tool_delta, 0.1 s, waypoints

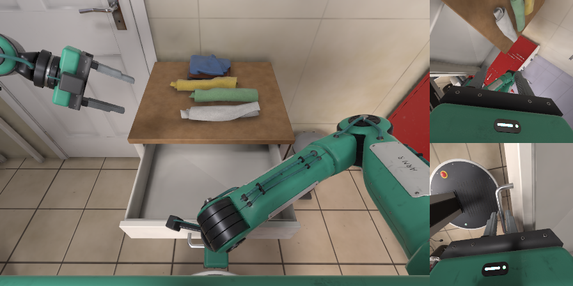R -8 578 139, -10 99 6, 0 -6 100, 20. L -207 296 389, 81 56 20, 43 -78 45, 64. Base. Head 0 50. Camera 1307, 0 77 64, 100 0 0

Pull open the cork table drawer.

R502498475499500500500 L500500500500500500500 B499500500 E500497
